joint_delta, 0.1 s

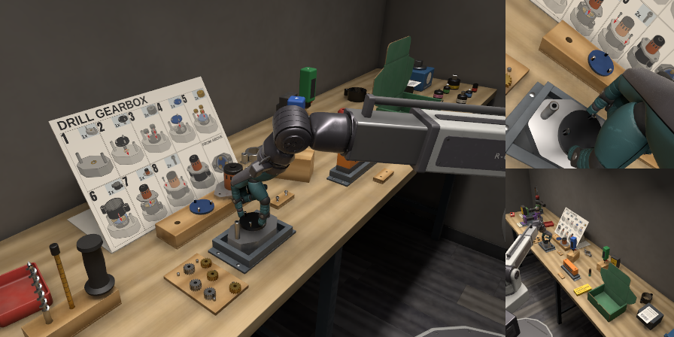R joints -22 97 111 -19 -75 48, 679 209 69, -11 11 -99, 91 -40 -15, 22, tips 15 17 122, 15 76 123, 7 33 70, -8 29 64, -18 31 57. Torso joints 573. Base. Camera 444 892 575, 28 -83 -48, -95 -31 -1

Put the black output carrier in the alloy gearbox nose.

R500495499500505502485t505534488i503469493m500500500r499500499l501500500 B500500500
